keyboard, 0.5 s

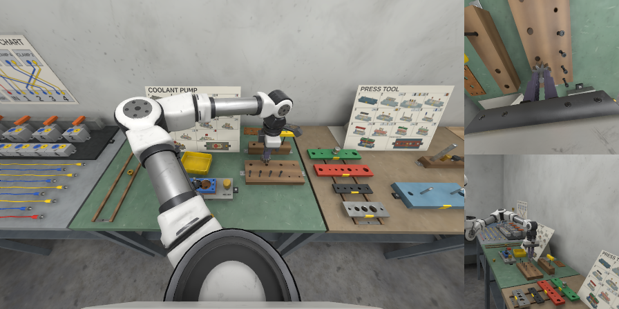R 139 471 417, 1 100 0, -2 0 -100, 11. Base. Head 0 49. Camera 576, 0 75 66, 100 0 0

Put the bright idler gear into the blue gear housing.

> a104 r16 s46 x11
